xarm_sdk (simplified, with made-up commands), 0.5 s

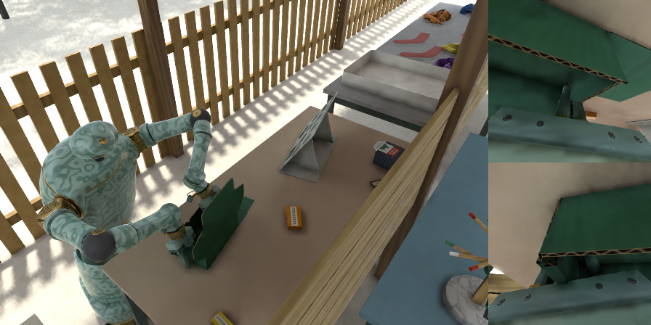R 570 -115 22, 42 -18 -89, 9 98 -16, 45. L 607 116 48, 56 -1 -83, 2 100 0, 2. Base. Camera 1064 -775 1178, -28 71 -65, 94 35 -3
right.set_servo_cartesian([570.4, -115.3, 22.4, -170.1, 25.2, 178.8])
right.set_gripper_position(346)
left.set_servo_cartesian([606.9, 116.2, 48.2, -179.7, 33.8, 179.2])
left.set_gripper_position(15)
base.move(0.0, 0.0, 0.0)

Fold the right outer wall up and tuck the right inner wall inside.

right.set_servo_cartesian([571.6, -124.3, 0.3, -163.5, 27.7, 180.7])
right.set_gripper_position(342)
left.set_servo_cartesian([609.9, 117.3, 44.6, -179.6, 33.8, 179.8])
left.set_gripper_position(0)
base.move(0.0, 0.1, 0.0)
